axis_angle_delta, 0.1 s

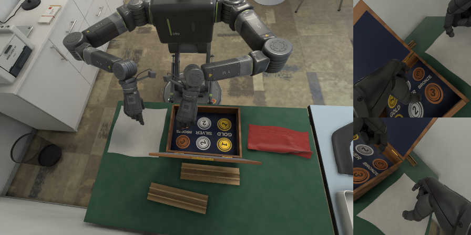R 539 -157 113, 0 0 -100, 98 18 0, 44, tips 15 7 124, 15 87 125, 6 43 75, -10 41 66, -22 39 60. L 557 39 111, -1 0 -100, -97 22 1, 43, tips 15 -7 124, 15 -87 125, 6 -44 75, -10 -40 66, -21 -39 60. Base. Camera 881 124 835, -42 -15 -89, -11 99 -11

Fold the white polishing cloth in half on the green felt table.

right position: 1.3 -5.5 -0.3; rotation: 0.06 0.05 -1.00 1.0; thumb: 0.0 0.0 0.0; index: 0.0 0.0 0.1; middle: -0.1 0.0 0.0; ring: 0.0 0.0 0.0; little: 0.0 0.0 0.0
left position: 0.8 -5.6 -0.2; rotation: 0.20 -0.78 0.60 0.8; gripper: 4.4; thumb: 0.0 0.0 0.0; index: 0.0 0.0 0.0; middle: 0.0 0.0 0.0; ring: 0.0 0.0 0.0; little: 0.1 0.0 0.0
base: 0.0 0.0 0.0
